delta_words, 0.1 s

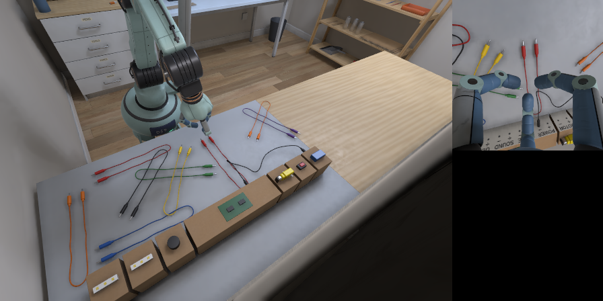R -53 502 509, 13 97 20, 99 -12 -4, 24, tips 0 -20 133, 17 10 133, -17 10 132. Base. Camera 636, 5 78 63, 100 -6 0

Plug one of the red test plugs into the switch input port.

R down 18 tipaway 0 open 1i500500500m500500500 B500500500
